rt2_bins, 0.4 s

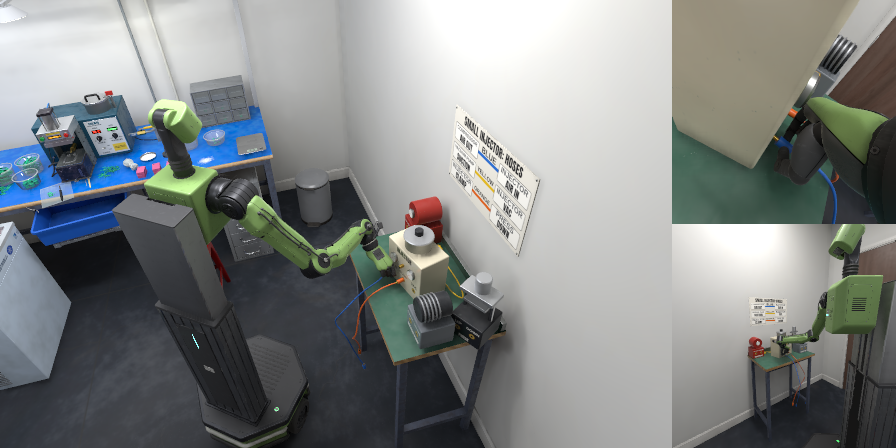R 363 -562 833, 11 -14 -98, -59 -81 5, 2, tips 18 34 106, 18 58 107, 7 46 62, -10 44 56. Base. Camera -772 -934 2131, 68 35 -65, 40 -91 -7

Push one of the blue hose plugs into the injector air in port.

0 128 127 130 124 120 128 255 128 128 128 128 128 128 128 128 128 128 128 128 128 128 128
